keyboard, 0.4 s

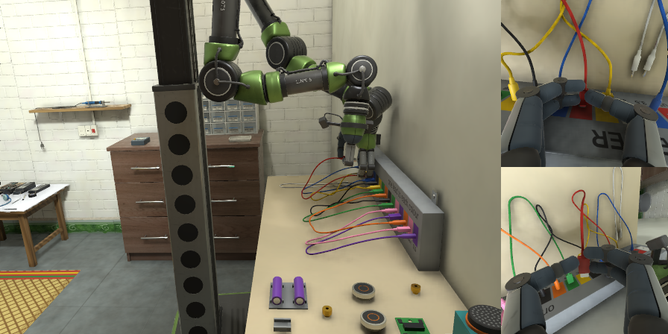R 240 278 1011, -6 88 47, 15 -46 88, 9, tips 0 -16 127, 12 7 130, -12 13 130. L 324 365 1125, -6 100 -6, 9 7 99, 2, tips 0 9 125, 12 -8 130, -12 -12 131. Base. Camera 1225, -1 27 96, 100 5 0

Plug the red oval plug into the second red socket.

R> x9 L> d5 s1 l1 x2
